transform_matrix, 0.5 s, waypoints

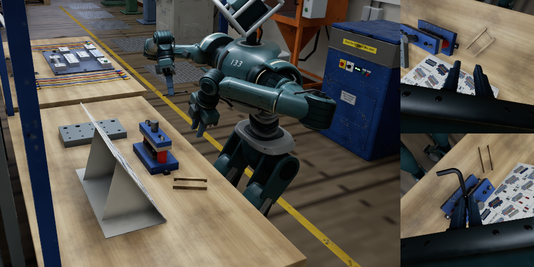R 303 -101 258, 2 46 -89, 45 79 42, 6. L 334 204 241, 0 -42 -91, -9 91 -42, 25. Base. Camera 859 1292 809, -40 -81 -43, -90 43 4
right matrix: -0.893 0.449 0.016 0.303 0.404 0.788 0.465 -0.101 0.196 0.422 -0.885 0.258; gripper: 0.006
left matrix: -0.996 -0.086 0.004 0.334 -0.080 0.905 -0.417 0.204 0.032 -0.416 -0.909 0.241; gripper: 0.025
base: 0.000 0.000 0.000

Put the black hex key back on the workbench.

right matrix: -0.561 0.828 0.001 0.269 0.814 0.551 0.181 -0.241 0.150 0.103 -0.983 0.274; gripper: 0.000
left matrix: -0.988 -0.157 -0.001 0.300 -0.156 0.982 -0.107 0.352 0.018 -0.105 -0.994 0.240
